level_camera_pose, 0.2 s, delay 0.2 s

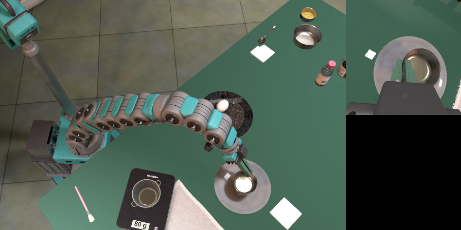R 220 1125 359, 50 79 -36, -40 -16 -90, 5. Camera 1945, -3 89 46, 100 4 0
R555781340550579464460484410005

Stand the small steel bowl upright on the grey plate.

R555784340550579464460484410000
